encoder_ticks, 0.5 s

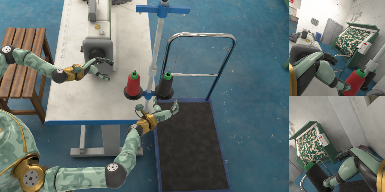R joints 110 51 49 88 -3 35 20, 609 -262 1023, 81 54 -24, 56 -83 0, 69, tips 13 -2 104, 18 80 106, 3 80 106. L joints 96 27 84 104 20 60 -16, 540 -12 1055, 54 -77 -34, -82 -58 0, 68, tips 13 1 105, 18 -79 105, 3 -80 105. Torso joints 662. Camera 61 -534 1941, 46 32 -83, 66 -74 8
3294,2625,2604,3047,2011,2444,2271,69,13,-2,104,18,80,106,3,80,106,3142,2359,3000,3227,2272,2727,1865,68,13,1,105,18,-79,105,3,-80,105,662

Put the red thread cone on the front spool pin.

done
